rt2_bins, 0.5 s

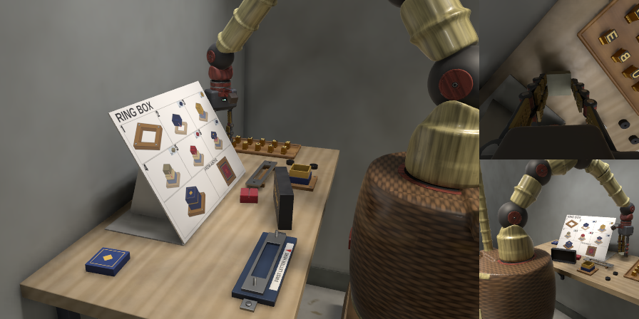R 648 -259 53, 0 0 -100, -61 -79 0, 45. Camera 170 827 444, 33 -88 -35, -93 -36 1

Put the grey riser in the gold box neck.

0 57 134 162 135 118 170 177
